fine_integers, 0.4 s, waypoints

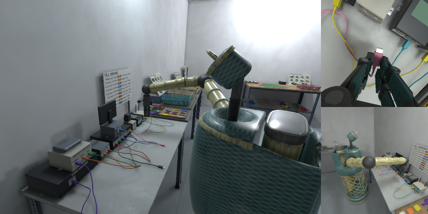R 835 -342 940, -1 0 -100, 55 -84 0, 16. Base. Camera -106 699 1474, 58 -76 -31, -79 -61 2
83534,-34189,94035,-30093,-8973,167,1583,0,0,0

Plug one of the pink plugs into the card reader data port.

88031,-35381,86353,-30944,-5681,-21,44,-2,1,-2
